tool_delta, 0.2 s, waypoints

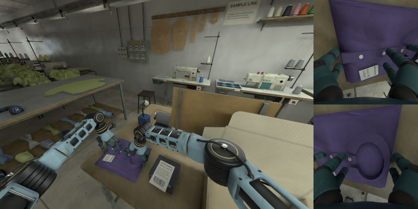R -119 541 382, -27 96 10, 89 29 -35, 97, tips 19 -50 131, 19 63 128, -19 63 128, -19 -50 131. L -268 542 435, 28 95 -11, 89 -30 -34, 96, tips 19 50 131, 19 -63 128, -19 -63 128, -19 50 131. Base. Camera 581, 0 48 88, 100 0 0

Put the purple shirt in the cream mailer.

R498483496503500500485t500500500i500471504m500471504r500500501 L502518497497500500485t500500500i500529504m500528504r500500499 B500500500
